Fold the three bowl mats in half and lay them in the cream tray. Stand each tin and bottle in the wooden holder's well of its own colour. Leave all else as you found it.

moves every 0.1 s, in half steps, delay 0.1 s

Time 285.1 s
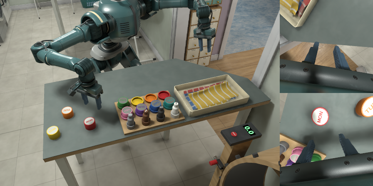C542 R437683431501600501412500547063e380638479 L590671528518597482431525567039e585633611

R431500462
R433502463
R433504463
R433504463
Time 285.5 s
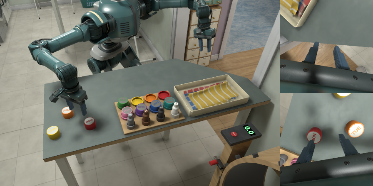C542 R422684423501600500412500547063e377638482 L590671528518597482431525567039e585633611

R433504463e496504502
R433506463e499506499
R437506465e501502496
R443506467e503498494
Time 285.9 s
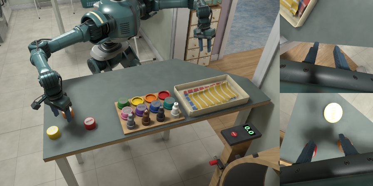C542 R407685414501600500412500547063e377638483 L590671528518597482431525567039e585633611

R448506473e504500493
R461506480
R474504484
R488502492
